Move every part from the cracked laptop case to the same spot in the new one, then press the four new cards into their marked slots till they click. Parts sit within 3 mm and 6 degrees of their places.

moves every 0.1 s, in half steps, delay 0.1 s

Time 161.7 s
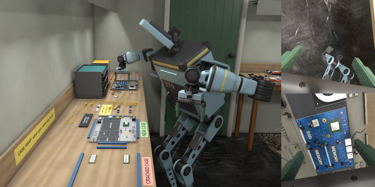C516 R455644827500600499400500499110e515572782 L559614529500600500413500550110e633574518

R500518500
R500514500
R500508500
hold
hold
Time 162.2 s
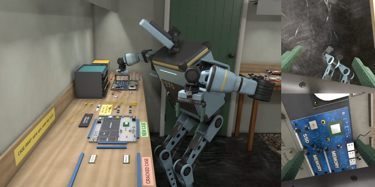C516 R455649827500600499400500498110e514574782 L559614529500600500413500550110e633574518

R501500502500500500487
hold
hold
hold
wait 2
R500490500
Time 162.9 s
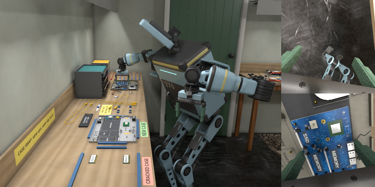C516 R455649827500600499400500498103e514574782 L559614529500600500413500550110e633574518

R500476500
R500458497
R501446492
R502450462
R501460431
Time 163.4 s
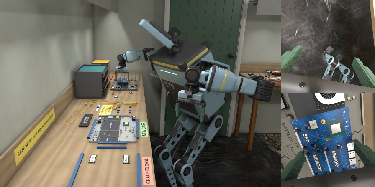C516 R455639825500600500400500499103e516571782 L559614529500600500413500550110e633574518

R502472409
R502482398e545482501
R501488394498502501500
R501490394
R503490392
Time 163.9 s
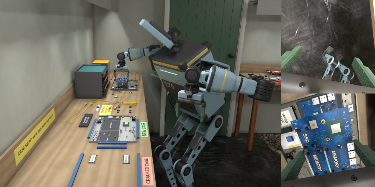C516 R456633799500600500400500499103e529564783 L559614529500600500413500550110e633574518

R502490391
R501492394e504494499
R501492394499502498500e497498500
R501492394e490498501
R503494392
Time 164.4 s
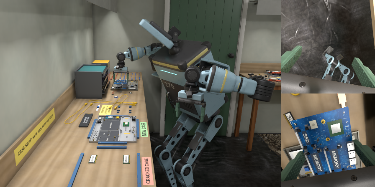C516 R456630770500600501400500500103e531560782 L559614529500600500413500550110e633574518

R501494394498502501500
R501494394
R501496394e455508499
R503496395e445516497
R503496392e435518495
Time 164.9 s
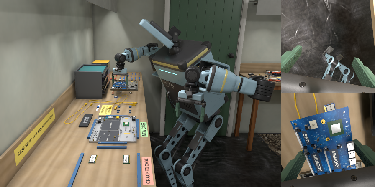C516 R457629741500600501400500501103e523560782 L559614529500600500413500550110e633574518

R503498392499502498500e423520490
R501498394e413526485
R501498394
R503500392
R504502394500502500500
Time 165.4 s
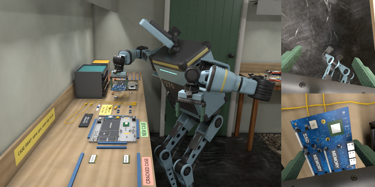C516 R458628712500600501400500502103e501566778 L559614529500600500413500550110e633573518

R504500394
R503502392
R501502394497502500500
R503502395
R504504394
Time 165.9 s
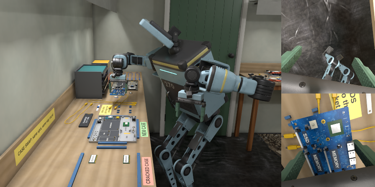C516 R459629683500600500400500504103e473578761 L559614529500600500413500550110e633573518

R503506392500500500500e423536395
R503506395e435526390
R503504395500502500500
R504506394
R504508394
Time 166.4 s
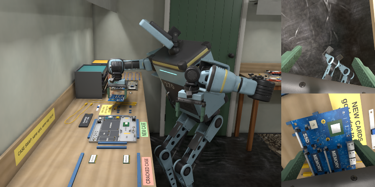C516 R460630654500600501400500505103e453588732 L559614529500600500413500550110e633574518

R502508398
R503510405
R502516422500502500500
R502524443
R501526470
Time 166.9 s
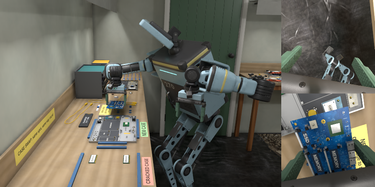C516 R461634629500600501400500506103e448593704 L559614529500600500413500550110e633574518

R499520490
R499510498
hold
R501500502
hold
hold
